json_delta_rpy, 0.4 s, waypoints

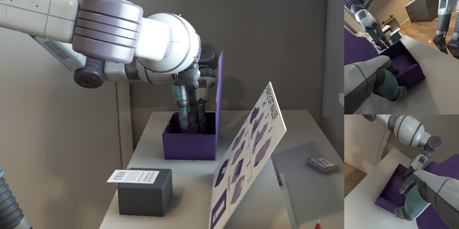R 581 141 124, 2 -8 -100, 10 99 -8, 46, tips 21 25 153, 30 91 155, 6 91 154. L 612 360 39, 0 -3 -100, 7 100 -3, 5, tips 22 -45 152, 30 -70 155, 5 -70 155. Base. Camera 671 -1273 543, -9 96 -27, 100 8 -4

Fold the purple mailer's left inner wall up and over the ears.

{"right": {"position": {"x": -32.0, "y": 93.3, "z": 9.7}, "rotation": {"roll": -1.7, "pitch": -4.7, "yaw": 4.3}, "thumb": {"thumb_x": 0.3, "thumb_y": 0.1, "thumb_z": 0.0}, "index": {"index_x": 0.0, "index_y": 0.5, "index_z": -0.1}, "middle": {"middle_x": 0.0, "middle_y": 0.5, "middle_z": 0.1}}, "left": {"position": {"x": -0.6, "y": 0.6, "z": -1.9}, "rotation": {"roll": -0.1, "pitch": 0.1, "yaw": 0.1}, "grip": 0.00, "thumb": {"thumb_x": 1.5, "thumb_y": -11.5, "thumb_z": -4.4}, "index": {"index_x": -0.4, "index_y": 7.5, "index_z": -2.9}, "middle": {"middle_x": 0.5, "middle_y": 3.7, "middle_z": -1.7}}}
